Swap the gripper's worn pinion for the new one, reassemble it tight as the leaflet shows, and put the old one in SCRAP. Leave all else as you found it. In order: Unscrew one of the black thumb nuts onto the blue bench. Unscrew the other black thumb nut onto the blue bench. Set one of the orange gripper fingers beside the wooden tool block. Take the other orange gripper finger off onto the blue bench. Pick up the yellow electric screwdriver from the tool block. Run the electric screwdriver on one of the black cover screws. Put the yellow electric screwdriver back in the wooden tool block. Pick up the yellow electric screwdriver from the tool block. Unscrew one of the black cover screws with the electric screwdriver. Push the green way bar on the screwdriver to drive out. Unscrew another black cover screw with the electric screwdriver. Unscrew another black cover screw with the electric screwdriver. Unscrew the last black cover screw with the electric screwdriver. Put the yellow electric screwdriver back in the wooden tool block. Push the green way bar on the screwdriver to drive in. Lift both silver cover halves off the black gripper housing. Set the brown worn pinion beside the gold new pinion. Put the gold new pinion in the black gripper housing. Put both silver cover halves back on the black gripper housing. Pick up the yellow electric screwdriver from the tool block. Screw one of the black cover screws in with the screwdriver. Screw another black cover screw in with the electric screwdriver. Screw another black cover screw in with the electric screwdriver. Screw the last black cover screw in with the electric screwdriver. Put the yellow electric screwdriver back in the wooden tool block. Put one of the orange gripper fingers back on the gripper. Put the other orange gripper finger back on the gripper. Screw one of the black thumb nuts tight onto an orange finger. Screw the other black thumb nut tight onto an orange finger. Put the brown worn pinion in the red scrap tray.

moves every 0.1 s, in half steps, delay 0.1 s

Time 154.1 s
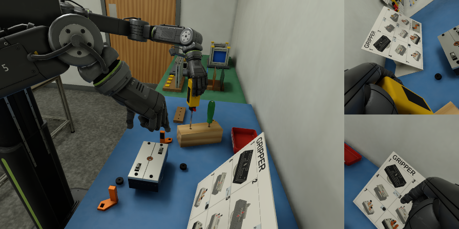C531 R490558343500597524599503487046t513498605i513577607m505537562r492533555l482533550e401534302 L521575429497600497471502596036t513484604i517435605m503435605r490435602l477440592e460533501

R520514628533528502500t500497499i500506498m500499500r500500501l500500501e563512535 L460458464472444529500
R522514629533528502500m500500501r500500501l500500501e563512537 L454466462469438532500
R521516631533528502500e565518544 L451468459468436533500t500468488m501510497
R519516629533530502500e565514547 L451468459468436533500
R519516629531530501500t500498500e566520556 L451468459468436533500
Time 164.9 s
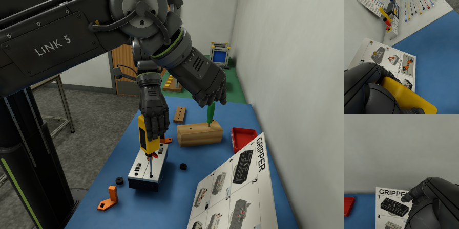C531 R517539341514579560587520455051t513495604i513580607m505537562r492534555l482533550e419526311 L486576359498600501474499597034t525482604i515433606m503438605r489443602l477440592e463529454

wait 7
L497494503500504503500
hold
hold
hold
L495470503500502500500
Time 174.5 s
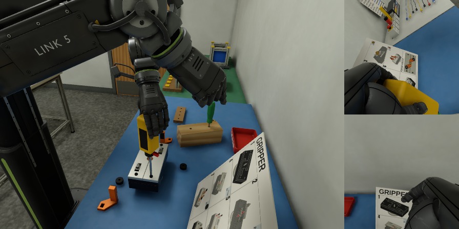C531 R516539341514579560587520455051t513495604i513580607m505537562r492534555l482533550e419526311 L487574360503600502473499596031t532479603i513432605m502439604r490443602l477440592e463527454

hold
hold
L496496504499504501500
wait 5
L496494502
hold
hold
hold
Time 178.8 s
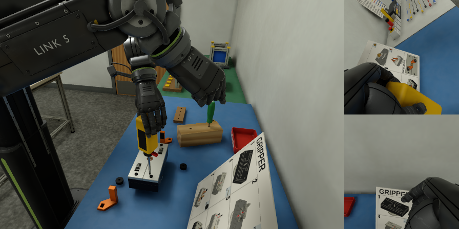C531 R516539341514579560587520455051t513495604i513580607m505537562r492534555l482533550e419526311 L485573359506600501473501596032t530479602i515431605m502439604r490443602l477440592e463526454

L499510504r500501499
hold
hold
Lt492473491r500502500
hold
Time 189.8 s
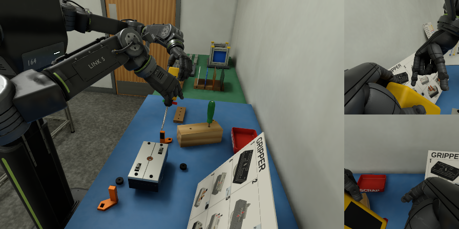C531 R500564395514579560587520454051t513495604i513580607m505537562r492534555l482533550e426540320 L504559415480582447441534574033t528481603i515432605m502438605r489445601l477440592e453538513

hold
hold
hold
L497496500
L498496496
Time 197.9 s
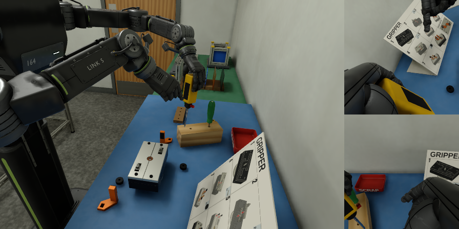C531 R500564394514579560587520454051t513495604i513580607m505537562r492534555l482533550e425540320 L517571425491599487439505579036t514485604i517437605m503437606r489437602l477442592e460524506

L437460447458442535500
L436460446458440535500
L439462448461444535500
L457472464470462524500
R497498500 L476484482485480514500
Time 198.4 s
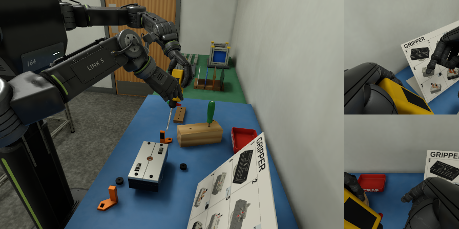C531 R500564394514579560587520454051t513495604i513580607m505537562r492534555l482533550e426540320 L504563412481586452411505545036t513485604i517437605m503437606r489437602l477442592e457521510

L491494495
hold
hold
R498520517500502500500t500503500
R499540531501504499500t500504500i500501499
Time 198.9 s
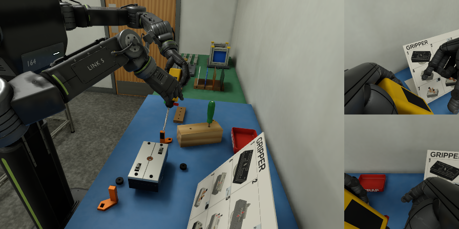C531 R500565394514579560587520454050t513496605i513580607m505537562r492534555l482533550e426540321 L503562411480583448408503540036t513485604i517437605m503437606r489437602l477442592e457521511

R502552540i500501499 Lt499468489i501519495
R504548538t500504500i500499499
R503536530t500509500i500496498
R501524520t500512500
R498512511t500511500i500508498 Lt503467489
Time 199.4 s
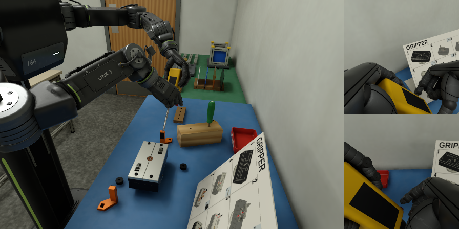C531 R501574401515578560586520453039t513504605i513574607m505537562r492534555l482533550e428546325 L503562411480583448408503540036t511486604i518438605m503437606r489436602l477442592e457521511

Rt500499500i500507500
Rt500504500i500496500m500500499r500500499l501500499
Rt500512499i500482500m500500497r500500498l501500498
R494500500t501521498i501476499r500500497
Rt502520497m500500497l501500498 Lt505467489i499517496
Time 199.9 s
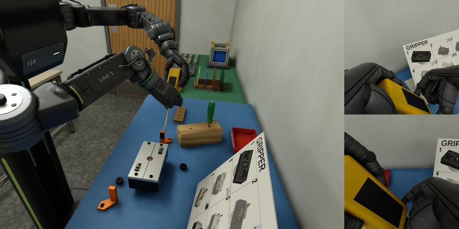C531 R501575402515578561586520453032t512509605i513571606m505537560r492534554l482533549e428547327 L503562411480583448408503540036t511486604i518438605m503437606r489436602l477442592e457521511

R493498502500502500500t502525495i502479496m500500497r500500498l501500498
R493498502t502527493i502479494r500500498
R494498500m500500497r500500498l500500498
Rr500500498l500500498
Rt503525494i501478494m500500498r500500498
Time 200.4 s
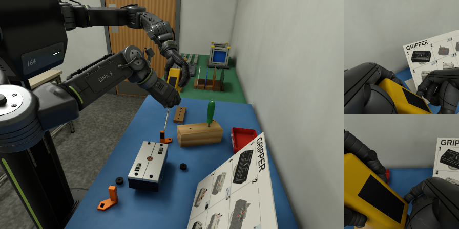C531 R500575403515578560586520452024t512515604i514565606m505537556r492533551l483533546e428547327 L503562411480583448408503540036t512486604i518437605m503437606r489436602l477442592e457521511

Rm500500498r500500498l500501498
hold
Rt503522495i502482496m500501498r500501499
R497500500499500499500t503519496i502485497r500501499l500501499
Rt502517497i501487498
Rr500501499
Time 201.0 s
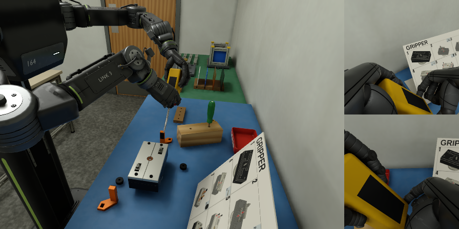C531 R500575403516578560586520452025t512514605i513565606m505538553r492534548l482534543e428547327 L503562411480583448408503540036t512486604i518437605m503437606r489436602l477442592e457521511

R497498500500500500500t502514498i501488498
R499498499t501505500i501496500
Rt500499500i500501500r500499501 Lt505467489
R498498496500498500500
R500496494t500499500i500502500
R501496496t500499500i500503500
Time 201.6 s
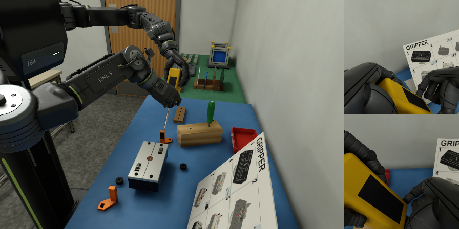C531 R500575402515578560586520453028t512511605i513566606m505538553r492534548l482535543e428547326 L503562411480583448408503540036t514486604i518437605m503437606r489437602l477442592e457521511

R501492493t500495500i500506500m500499502r500500501l500500501e503488497
R496474480t500490499i500510499m500499505r500500503
R491452462t501489499r500499503l500499504
R486434447t501493500m500500505r499501504l500499503
R483426432t500499500i499502500m500500505r499501503l501498503 L494496495501502499500
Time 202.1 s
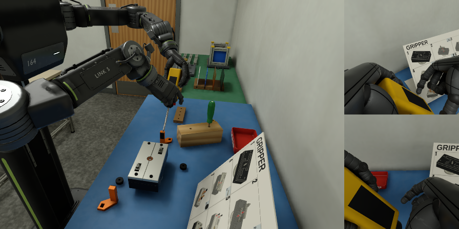C531 R500570398515578560586520453044t512500604i513577605m505537557r492533551l482534546e427544324 L503562411480583448408503540036t515486604i518437605m503437606r489438602l477442592e457521511

R482422417r500501503l501499503 L486498471507514493500
R480422405t500502500r500500502 L477502442513528485500
R480426394m500500501 L466504406521542476500t501467489i500518495r501505499
R479428385r500500501l500500501e440456444 L458506382528552471500e539482387
R479428382e439456448 L451506368531558468500e536478369
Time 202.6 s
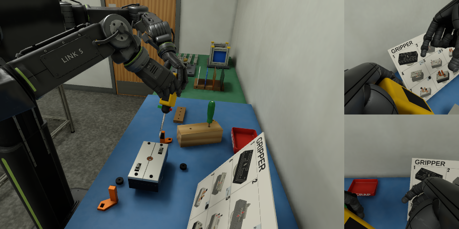C531 R497554378515578560586520453044t513500604i512578605m505537562r492534555l483533549e418536312 L499563400480589459417507556036t514486604i518437605m503437606r490438602l477442592e461520504

R479428382e441458455 L448506366532562467500e528478357
R479428385e444464464 L448506366531562466500e515482348
R479428388 L447506370529562467500e504486345
R481426389 L450512378528558469500e491496350
R481432395 L454516392525554472500e481504365
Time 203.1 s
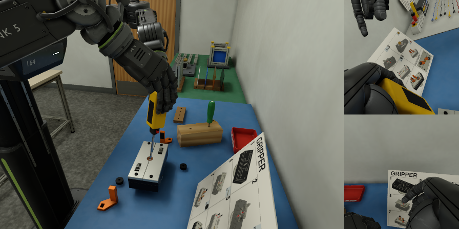C531 R493538352515578561586520453044t513501604i512578605m505537562r492534555l482533550e404527302 L489566371491599490454505588036t514486604i518437605m503437606r490438602l477442592e466516473

R486452429 L469530427519536479500e481516401
R492476466 L482540463508518488500e488524444
L494532492t500467489m501512496e496520480
R499496507 Le500512494
hold
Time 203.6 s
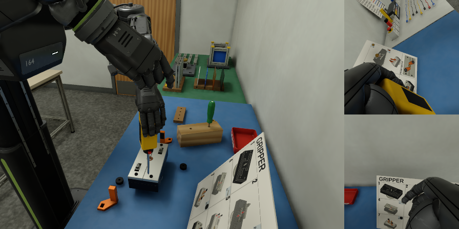C531 R491531340515578561586520454044t513501604i512578605m505537562r492534555l482533550e399523299 L485573359501600501473500596036t514486604i518437605m504438606r490438602l477442592e463519454

hold
hold
hold
hold
R499498507
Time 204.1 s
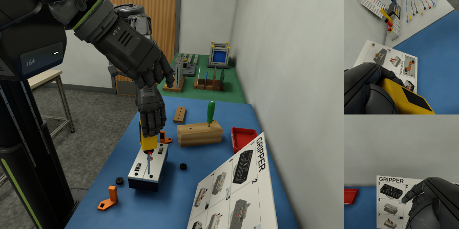C531 R491530340515578561586520453044t513501604i512578605m505537562r492534555l482533550e399523299 L485573358501600500473500596036t514486604i518437605m504438606r490438602l477442592e463519454

L499496507
R499498507
L498496506
hold
hold
L499502501503500497500
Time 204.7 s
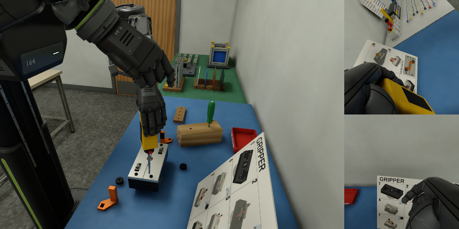C531 R491530340515578561586520453044t513501604i512578605m505537562r492534555l482533550e399523299 L485573359501600500473500596036t514486604i518437605m504438606r490438602l477442592e464519454

L499506501504500496500
L497512500504500496500
L496514502
L496516502t499467489e498528493
Re504494501 L497516503
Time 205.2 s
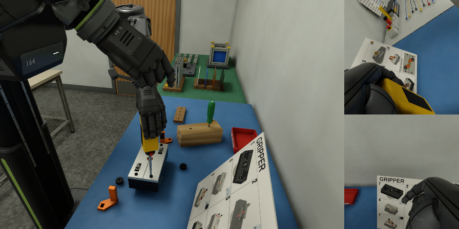C531 R491530340515578561586520453044t513501604i512578605m505537562r492534555l482533550e399523299 L485575359503600502473498596036t514486604i518437605m504438606r490438602l477442592e463519453

hold
L499512504
R500500500 Li499516496
hold
Lt505466490i499515497m500511497r500505499
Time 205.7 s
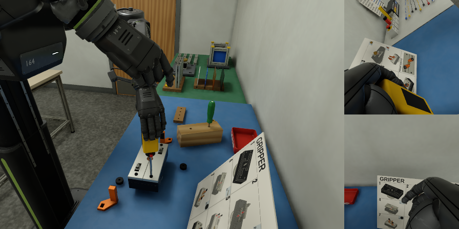C531 R491530341515578561586520453044t513501604i512578605m505537562r492534555l482533550e399522299 L485576359504600502473499596036t510487604i518439605m504438605r490437602l477442592e463522453

hold
Lt510465490i499513498
Lt514465489i499512497r499506499
L502508504
Lt520465489r499507499
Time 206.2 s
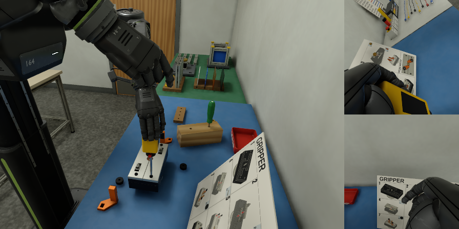C531 R491530340515578561586520453044t513501604i512578605m505537562r492534555l482533550e399522299 L484577359504600501475500597035t502487603i519441605m505437605r491432602l477442592e463523453

hold
Lt513465489i498515497m499512497r499506499
Lt503468490i499519495
L498508506t498470491i499521495r500503499
Lt495470490m500511496r500503500
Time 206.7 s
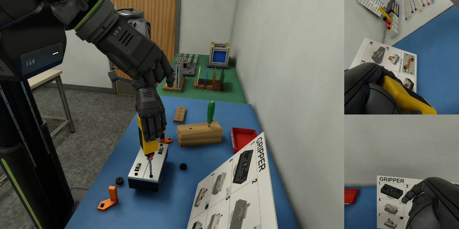C531 R491530340515578561586520453044t513501604i512578605m505537562r492534555l482533550e399522299 L485576358504600502473499596035t522484604i517435606m503438605r489439601l477442592e463522453

L500508506
Lt495469490i501521495m501511497
L499508504
hold
Lt496469490i500520495r501504499
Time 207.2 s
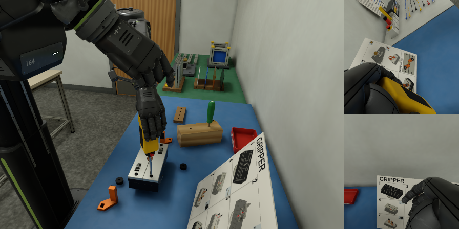C531 R491530340515578561586520453044t513501604i512578605m505537562r492534555l482533550e399522299 L485576359504600502473499596035t518485604i517436605m503438605r489439602l477442592e463522453

L499508504
hold
hold
Lt497468490r500504499
hold
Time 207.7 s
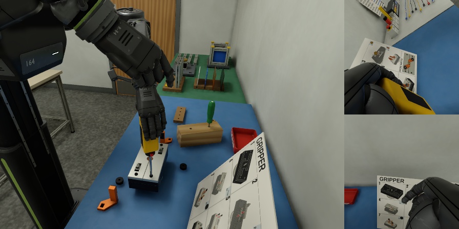C531 R491530340515578561586520453044t513501604i512578605m505537562r492534555l482533550e399522299 L485576359504600502473499596036t515486604i517437605m503438605r490439602l477442592e463522453

hold
Li501518496
hold
hold
L499510504
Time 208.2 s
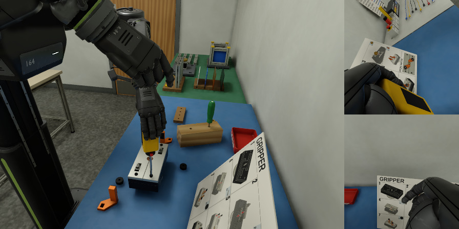C531 R491530340515578561586520453044t513501604i512578605m505537562r492534555l482533550e399522299 L485576359504600502473499596036t512486604i518438605m503438605r489437602l477442592e463522453

Lt502466489i499516496r501505499
hold
hold
Lt503466489
L499500504
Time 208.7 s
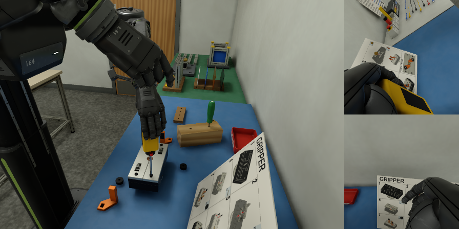C531 R491530340515578561586520453044t513501604i512578605m505537562r492534555l482533550e399522299 L485575359504600502473499596036t511487604i518438605m503438605r490437602l477442592e463522453

L497478503
L483464507
L453462511
L430480515t504466489r500504499
L430504515
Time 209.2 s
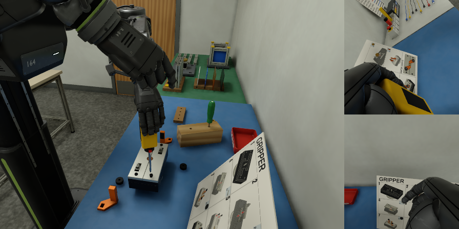C531 R492531340515578561586520453044t513501604i512578605m505537562r492534555l482533550e399522299 L483572359503600502473499596036t512486604i518438605m503437605r490437602l477442592e464519455

L451514510
L476514506
L492506503
hold
hold
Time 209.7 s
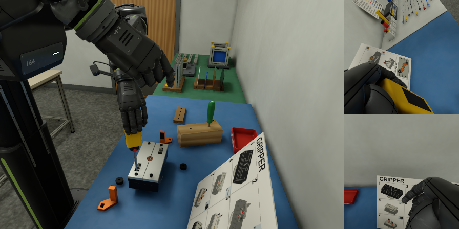C531 R491530340515578561586520453044t513501604i512578605m505537562r492534555l482533550e399522299 L473573361504600502473499596036t513486605i518438605m503438605r490437602l477442592e464519457

hold
hold
L496500502
L497506500500500503500
L497512500
